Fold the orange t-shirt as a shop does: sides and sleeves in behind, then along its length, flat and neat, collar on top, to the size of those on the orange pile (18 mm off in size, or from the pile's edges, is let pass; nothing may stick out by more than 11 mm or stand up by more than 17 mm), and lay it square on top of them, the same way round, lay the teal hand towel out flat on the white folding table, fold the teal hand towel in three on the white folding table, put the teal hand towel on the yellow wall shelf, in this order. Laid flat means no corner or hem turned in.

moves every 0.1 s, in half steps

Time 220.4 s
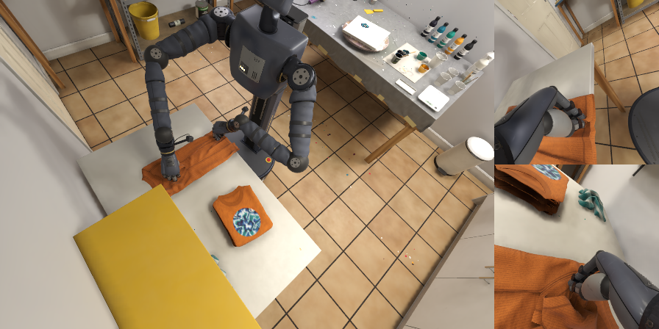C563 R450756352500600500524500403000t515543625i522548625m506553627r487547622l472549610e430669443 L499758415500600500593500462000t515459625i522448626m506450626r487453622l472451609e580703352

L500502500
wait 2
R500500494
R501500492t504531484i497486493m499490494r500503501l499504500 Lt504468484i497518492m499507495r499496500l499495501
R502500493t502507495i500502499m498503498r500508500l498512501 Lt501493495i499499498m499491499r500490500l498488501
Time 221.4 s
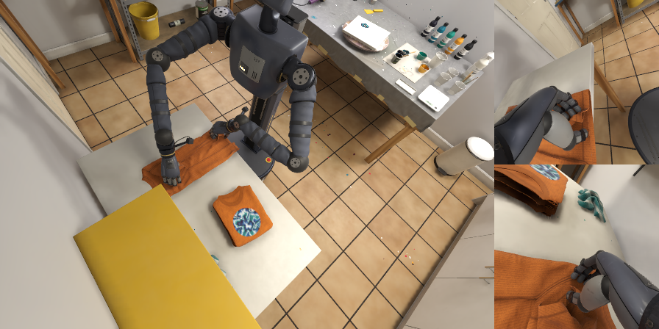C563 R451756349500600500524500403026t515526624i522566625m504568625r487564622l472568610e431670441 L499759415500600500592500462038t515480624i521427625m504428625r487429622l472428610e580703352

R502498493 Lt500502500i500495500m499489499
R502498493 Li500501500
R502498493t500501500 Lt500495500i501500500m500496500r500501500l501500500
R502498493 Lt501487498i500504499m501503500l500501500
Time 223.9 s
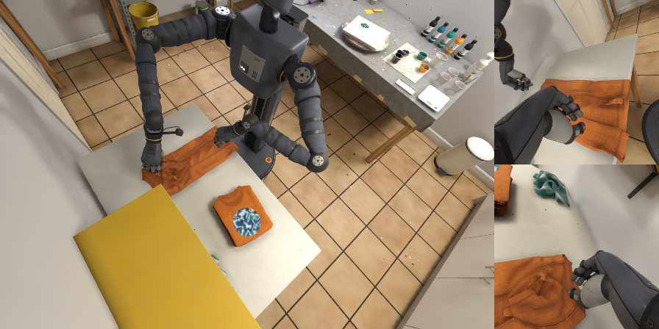C563 R432737355500600500487500401010t515534624i521560625m504559625r488560622l472562609e424656450 L503739391500600500600500494009t515465624i521441625m504441625r488440622l472438609e594689346

R420494564500518500500e465484560 L513492420500484500500
R431496558500514500500e471490555 L510494430500488500500
R450498541500510500500e482490537 L508496451500492500500
R470500523503506500500e491494521 L505500472500494500500
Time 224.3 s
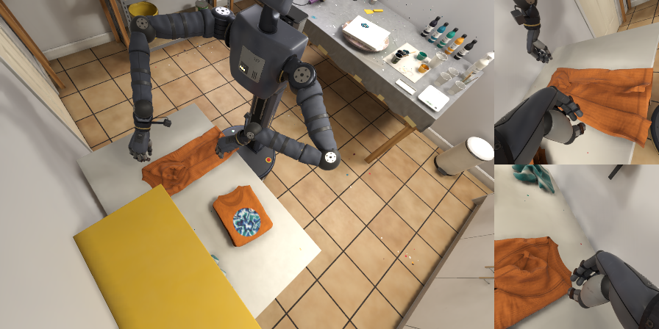C563 R419736366500600499477499403011t515534625i521560625m504559625r488560622l472562609e417653461 L505738378500600500600500502010t515466624i521441625m504440625r488440622l472438609e603683346

R487500509 L502502487
hold
L500498500
hold
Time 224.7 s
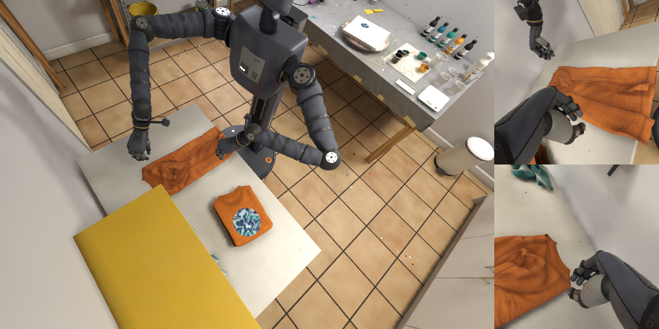C563 R418736367500600500477500403011t515534625i521560625m504559625r488560622l472562609e417653462 L506738377500600500600500503010t515466624i521441625m504440625r488440622l472438609e604682346

R501500502t500506500i500495500m500495500r500494500l500495500 L498500504500502500500t500496500i500504500m500505500r500505500l500505500
R501500502500496500500 L493500514500504500500
R503500503500490500500t500506500i500495500m500495500r500494499l501495500 L485502529500508500500i500505500m500505500r500505500l500505500
R507502505500484500500t500505500i500495500m500495500r500496499l501495500 L477504549500516500500t500497500i500505500m500505500r500505500l500505500
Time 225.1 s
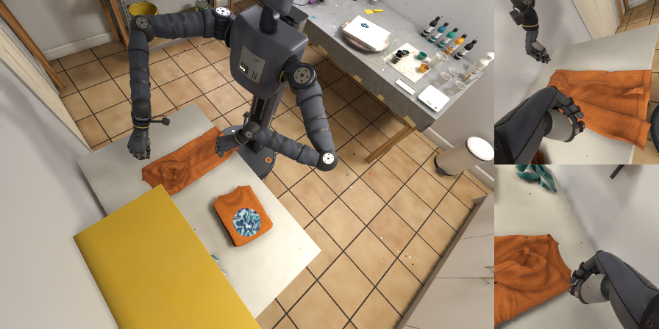C563 R419736367500600500482500402000t515540625i521554626m504554625r487553622l472556609e417653463 L503738382500600500600500498001t515462624i521445625m504446625r488445622l472444609e601684346

R511506504499478498500t501507498i500496499m500498499r500497500 L470506566500522500500t500497500i500505500m500504500r500505500l500504500
R513510502499474498500t502520492i499489496m501494498 L466508577500526500500t500497501r500503500e432528495
R514514501498472501500t503528486i499485493m501493496 L469512580500528500500t500496501e431528499
R519518497500470500500t502517493i499489496m500495498 L472516577500528500500t500494498i500505498m500502499e433528502
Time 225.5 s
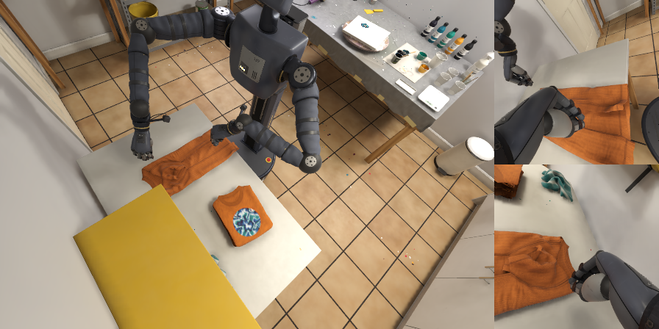C563 R422739367500600500502500400000t515547623i523553626m504551624r487551622l473553609e416657464 L497740398500600500598500478000t515459625i521448626m504449625r488449622l472447609e587690345

R520520496500470500500t501507497i499494497m500498499 L478522572500528500500t502483493i499511496m500505498
R520524496500470500500t500499500i498498499m500500501 L481524567500528500500t501486494i499509497m500504498
R519528494500472500500 L486528563500528500500t501493497i499505498m500501499
R520532493500474500500i500498500 L492530558501526502500t501499500i499503499m500499500
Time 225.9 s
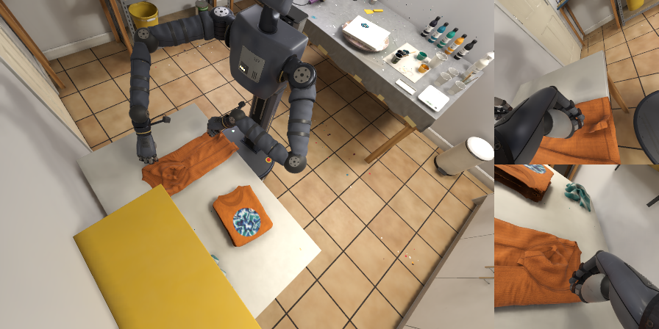C563 R425744366500600500521500402000t514544624i521553626m504551625r487551622l473553609e417665463 L493745411501600500592499461000t515457624i521449626m504451625r488449622l472447609e575696347

R521536490500478500500m500500499 L497536551501520502500t500499499i500503499
R521546487 L503548543i500503499
R519548489i500497499e516526478 L504550531m500501500
R513536491 L503536521
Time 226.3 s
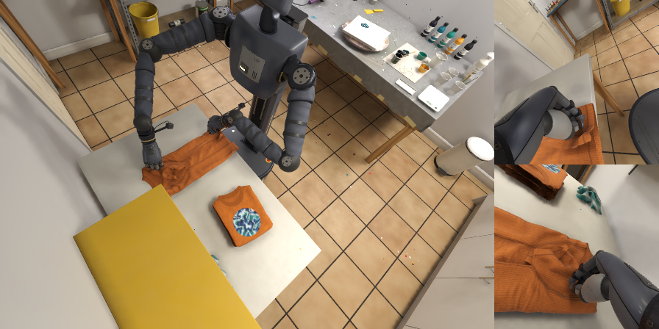C563 R430754364500600500530500405000t515544624i522553626m504551625r487551622l473553609e420673459 L493756421500600500588500453000t514459624i521449626m504451625r488449622l472447609e571703352

R507520496 L502522511
R502508499t501505498i499496498m500499500r500496500l500496500 L502510506t501496499
R500502500t503520491i498489495m501495498
Rt505532483i497481491m501491496 Lt502486495i499509497m501504499r500504500l500504500
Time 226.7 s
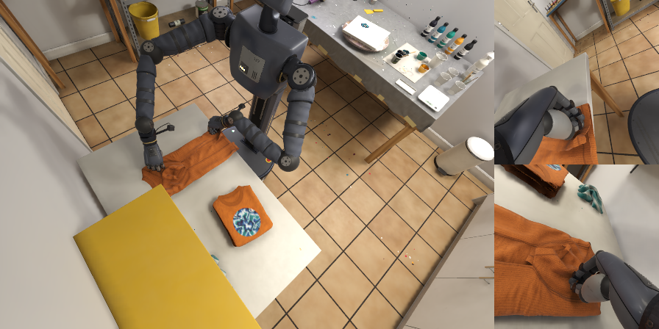C563 R431756363500600500530500405000t514546623i521552625m504551625r487547622l473549609e421675457 L493758422500600500588500453000t515459624i521449626m504451625r487449622l472447609e571705353

Rt506534480i498479490m501491495 Lt504472487i498517492m501508496
Lt506464479i497523488m501511494
R502500499t506529482 L502500499t506466480i497522489
R505500496t506529482 L502500496t506468481
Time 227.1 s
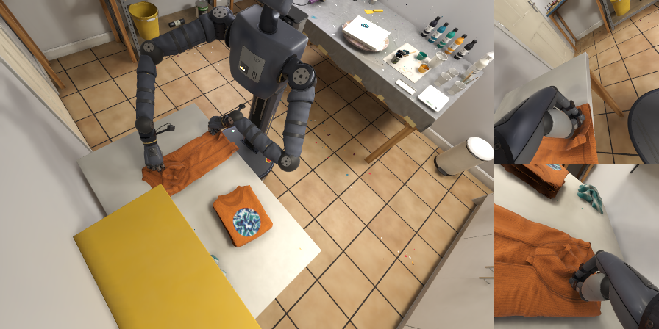C563 R431756363500600500530500405000t514549622i521553626m505551625r487547622l473549609e421675457 L494758422500600500588500453000t515453622i522449626m506452625r487453622l472451609e571705353

R509500492 L506500492
R515500487i498478489 L512502489
R521502482 L517502486
R525502480 L518502484
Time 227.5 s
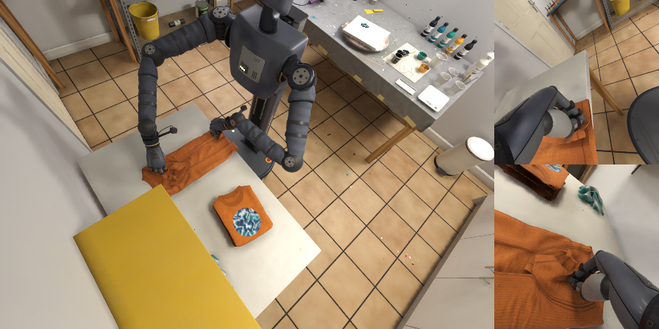C563 R434756360500600500530500405000t514550622i522553626m505551625r487547622l473549609e423675455 L496758419500600500588500453000t515453622i522449626m506452625r488453622l472451609e575704352

R527502479 L518502481
R526500478 L517502483
R528500478 L515500481
R528502478e516496478 L515500481
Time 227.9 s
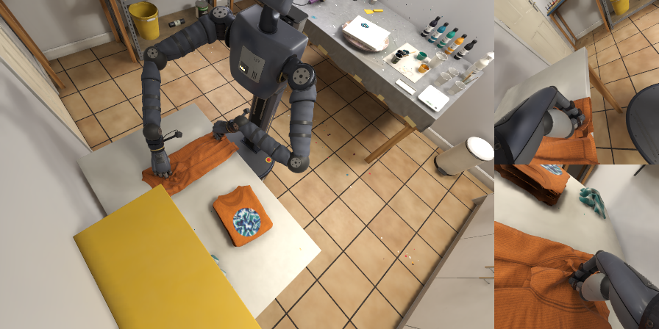C563 R440757355500600500530500405000t514550622i522552626m505551625r487547622l473549609e426676450 L500758415500600500588500453000t515453622i522449626m506452625r488453622l472451609e580702351

R527500476e517494474 L517502483
R527500476 L515500484
R530500477 L515500484
R531502475 L514500485
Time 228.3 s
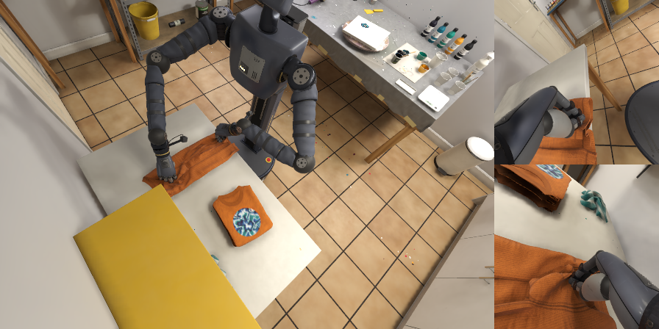C563 R446757350500600500530500405000t514550622i522552626m505551625r487547622l473549609e430675444 L503758412500600500588500453000t515453622i522449626m506452625r488453622l472451609e585699349

R527502476 L512500484e515482493
R523500480 L512500484
R514494488 L511496488
R506484495 L509488489
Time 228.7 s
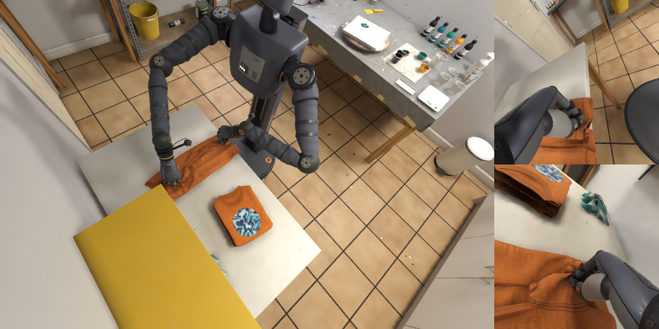C563 R450757346500600500530500405000t514550622i522552626m505551625r487547622l473549609e433676440 L505758409500600500588500453000t515453622i522449626m506452625r488453622l472451609e588696348

R502474496 L506478489
R500468497 L502472490
R499470498 L502474493
R497478500 L502482496
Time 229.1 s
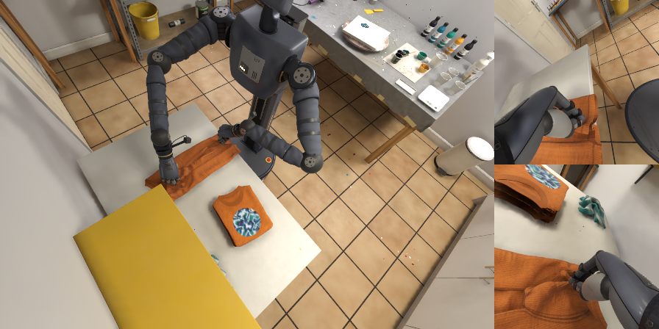C563 R450750345500600500530500405000t514550622i522552626m505551625r487547622l473549609e432672441 L506752407500600500588500453000t515453622i522449626m506452625r488453622l472451609e590692346

R499488498 L499490498
R500496500 L499496498
Lt503481491i498514494m499505497r500496500l500496500
Rt504523487i497483492m499492496r500504500l500504500
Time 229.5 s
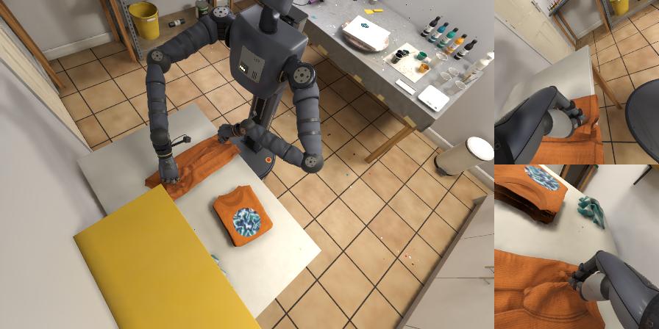C563 R450749345500600500530500405000t514550622i522552626m505551625r487547622l473549609e432671441 L506752406500600500588500453000t515453622i525451625m505451625r488451622l472449609e590691346

Rt503515492i498488495m499495498 Lt501494498i497506497m499501499
Rt501506497i497494498m499497499 Lt500499499i496501499m499500499
R494498505t500495501i498502501m500499500 L500498497t501493496i496504498m500502498
R488498511500498500500t500493501i500502501m500500501e491494511 L501496492t501496498i498504499m500502499
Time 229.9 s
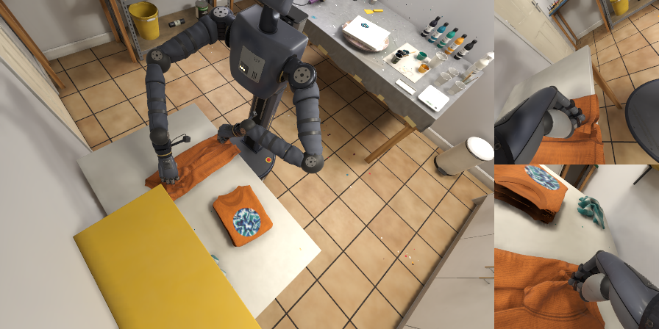C563 R450749346500600500530500405000t513550621i523551625m503551625r487551622l473553609e432671441 L506751406500600500588500453000t513452621i522450625m504450625r487449622l472447609e590691346

R477496523m500501500e482490519 L501494483t501503501i499501500m500500501
R465494533500496500500t500495501m500501500 L502490475t500504501i500501500
R455492542500496500500i500501501 L504488468
R450492549500496500500t499495501 L503486463i501500500
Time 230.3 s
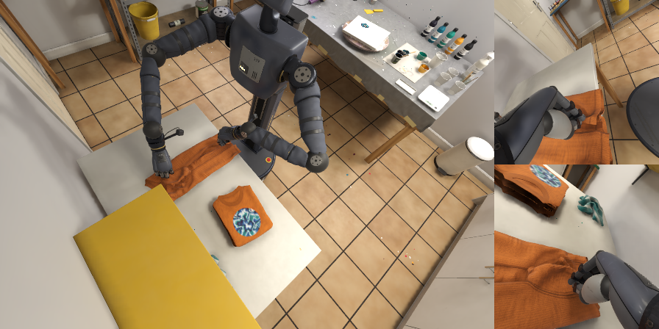C563 R442748354500600500533500405000t514549620i523551626m503551625r487551622l473553609e426670448 L507749400500600500588500453000t513454622i523450626m503450626r487449622l472447609e593687345

R447490552500496500500i501501501 L503486460t500502500
R448492550500494500500t499495501e470496550 L504486462m499499500
R452492545i501502501 L504488465t500502500
R458492540500496500500 L502488469
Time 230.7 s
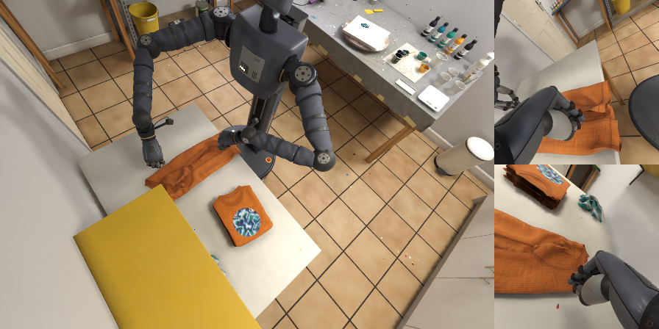C563 R431746364500600500536500407000t514547620i524552626m503550625r487551622l473553609e419669459 L508746392500600500588500453000t513455621i523451625m503449625r487449622l472447609e597681344

R470496529 L502492477
R483498517 L501494486
R492500509
hold
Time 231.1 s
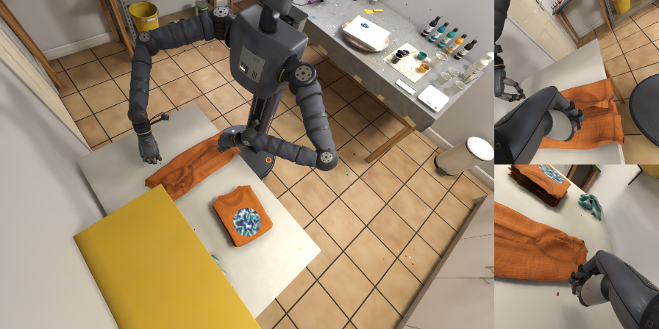C563 R427745368500600499537500407000t513545620i524553627m503552625r487551622l473553609e417670464 L508745389500600500588500453000t513455621i523451625m502449626r487449622l472447609e599679344

R500500500i499499500 Li500498501
Rt499503499i498496499m500499500 Lt500502500m501500500
Rt501517492i497488494m501495497 L500500500
R507500505t502523488i498485493m501493496
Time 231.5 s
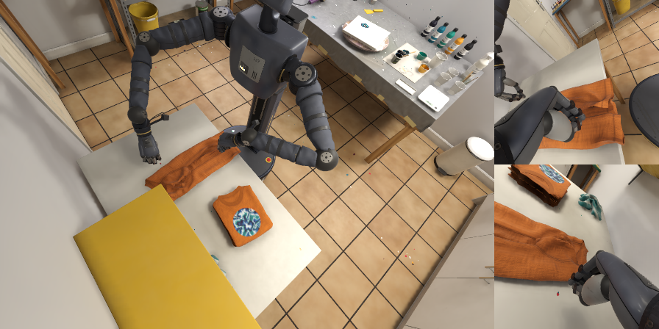C563 R427745368500600500536500407000t513548620i523549625m503552625r487551622l473553609e417670464 L508745389500600500588500453000t513456621i523449626m503449626r487449622l472447609e598679344

R518500511t501513494i499492496m501495498 L503500500t500501501m500501500
R531500523500502500500t499502499i498501501m501496499 L507500499500498500500i500501500
R545498533500504500500t497490504i498507503m500499500e489468518 L510500499500496500500
R557498541500506500500t497490503i499505502e489456518 L510502499500494500500t499500500m500501499
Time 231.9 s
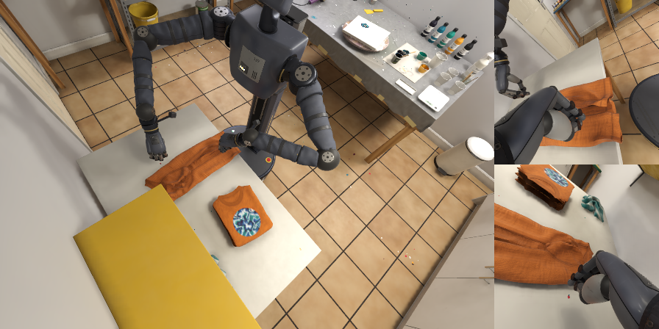C563 R434745372500600500535500406000t514553618i523548625m503552626r487551622l473553609e416666467 L509745389500600500589500454000t513456622i523449626m503449626r487449622l472447609e600679344

R566498546500506500500e492454512 L510504499500494500500
R572500549502506499500i501503501m501499499 L511504501500494500500
R572500549502506499500t497491502i501504501 L511504501500494500500
R570502550502506499500 L511506501500494500500i499501500
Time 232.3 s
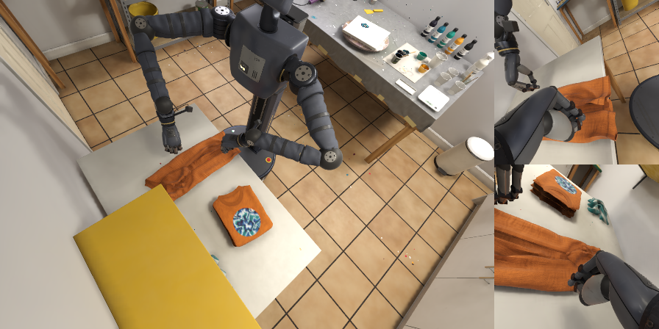C563 R451745384500600500531500405000t513551617i523548624m503551625r487551622l473553609e414658469 L511746389500600500591500459000t513456622i523450626m503449625r487449622l472447609e603679345

R570500547500506500500 L510506499500494500500
R572500546500506500500t496491503i502505502 L508506501500494500500t499499500m501501499
R571500545500506500500t496482504i502506502m500500501 L510506502500494500500
R569500543500506500500t496483504i502506502e499534511 L510508502500494500500
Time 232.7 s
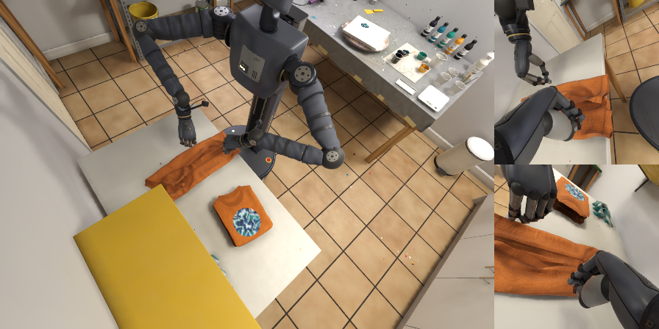C563 R464745393500600500527500404000t514548617i524551626m503550625r487551622l473553609e413665475 L513748389500600501593500462000t513456622i522449626m504449625r487449622l472447609e605680346

R569500543500506500500t495484503e503532503 L510508502
R573500545t499492502i500500501 L510508505499496498500i499502499
R579502548502502499500t501497502i499499500 L510508505
R582510551t503499502i498498500 L509510508
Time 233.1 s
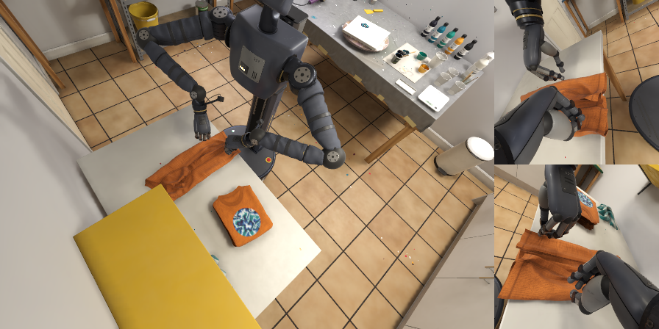C563 R483746404500600500524500403006t510531622i524553626m503551626r487551622l473553609e414673475 L516750390500600500594500465000t512456622i522449626m504449625r487449622l472447609e607681347

R583516550t503501501i498498499m501499499e520554477 L511512506
R578522544500500500500t502502501e525554473 L508516506
R564526534e526554478 L507520505
R542536521t501502501i499500500e521546487 L503526503
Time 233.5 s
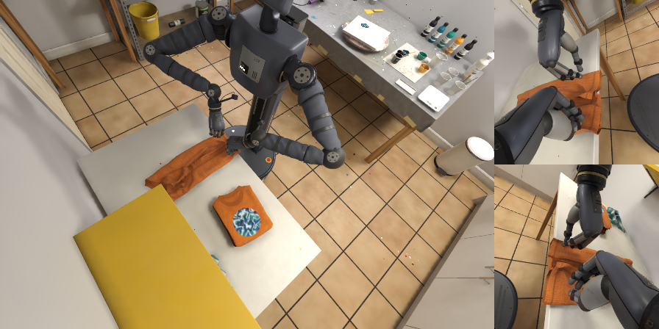C563 R498751412500600500523500403003t513533623i523552626m504550625r487551622l473553609e419685470 L517754391500600500594500465000t512456622i522449626m504449625r487449622l472447609e608682348

R520544511t501503501i499499500 L501532502
R508540503 L500528500
R503530500t501504500 L500522500
R500516500t502505500 Lt502488496i499510497m500508498r500504500l500504500
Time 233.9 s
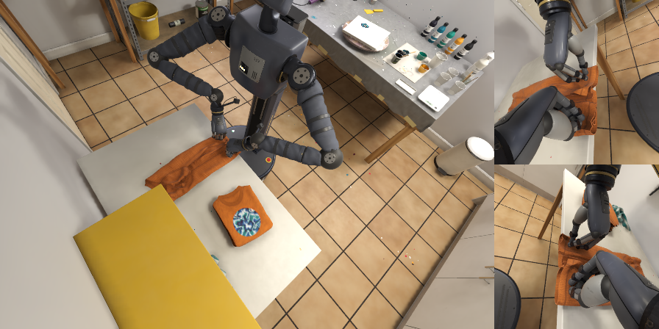C563 R500758413500600500524500403000t514537624i522551626m504550625r487551622l473553609e422692470 L517759391500600500594500465000t512456622i522450625m504449625r487449622l472447609e607685349

Ri499496498m500496500r500496500l500496500 L500504500t504475488i498518493m501512496
Rt501504500 Lt506468481i497522489m502513493
Rt500504500i500497499 Lt506469482m502512493l501501500
Rt500505500 L502502499
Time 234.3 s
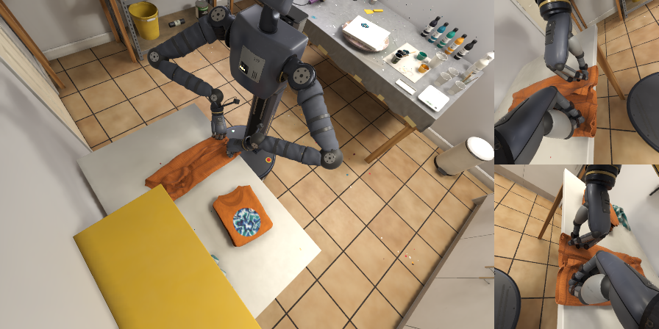C563 R500759413500600500524500403000t514539625i521550625m504547626r487547622l473549609e422692470 L517759391500600500594500465000t512452621i520453624m506449626r487453622l472451609e607685349

Rt500506500 Lt507470482
Rt501507499 Lt507470482i498519490
R498500501i499498499 Lm497515492
R497500503t502515494i498493497m500496497
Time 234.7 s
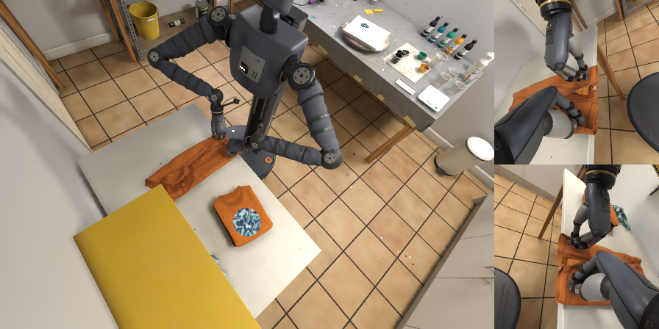C563 R500759413500600500524500403000t515541625i521551626m504548626r487547622l473549609e422692470 L517759391500600500594500465000t512452621i521454624m506448627r487453622l473451609e607685349

R494500505t504528486i498485493m501492495 Lt507470483
R492500509t506539477i498478489m502488493
R491500511t507537478
R489500512t507535479 Lt508470482
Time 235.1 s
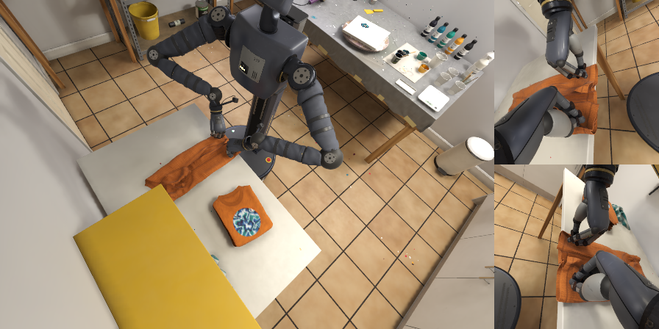C563 R498759415500600500524500403000t513547623i521552626m503546625r487547622l473549609e421692472 L517759391500600500594500465000t512451622i521454624m505448627r487453622l473451609e607685349

R488500513
R486500515
R488500513
R491500511e494492511
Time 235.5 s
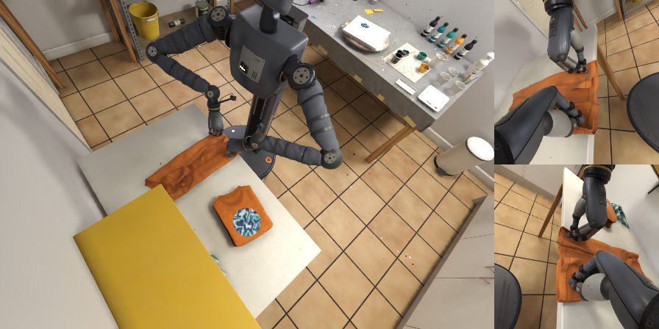C563 R496759418500600500524500403000t513548622i521552626m503546625r487547622l473549609e419691477 L517759391500600500594500465000t512451622i521454624m505448627r487453622l473451609e607685349

R494500508e495492507
R494500505
hold
hold
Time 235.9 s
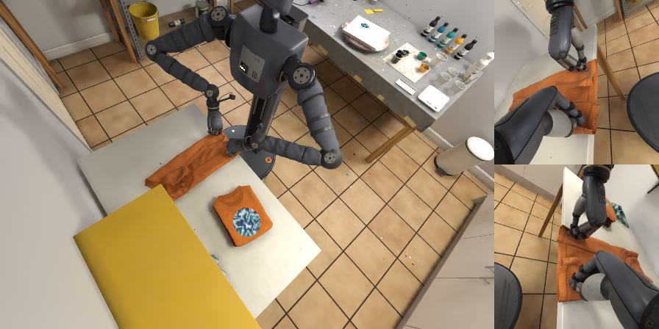C563 R495759419500600500524500403000t513548622i521552626m503546625r487547622l473549609e418689478 L517759391500600500594500465000t512451622i521454624m505448627r487453622l473451609e607685349

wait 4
R500502497
hold
R500500500
hold
hold
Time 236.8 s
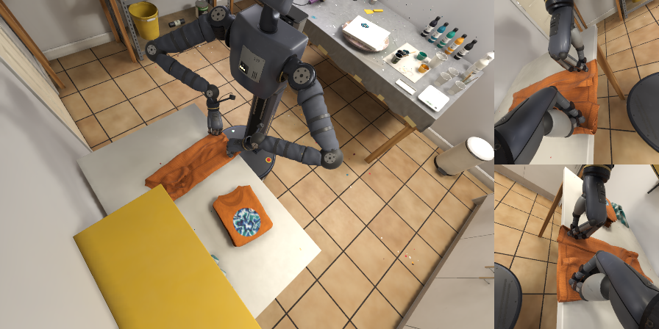C563 R495759419500600500524500403000t513548622i521552626m503546625r487547622l473549609e419689478 L517759391500600500594500465000t512451622i521454624m505448627r487453622l473451609e607685349

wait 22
R497500503
R494500505
R494500505
hold
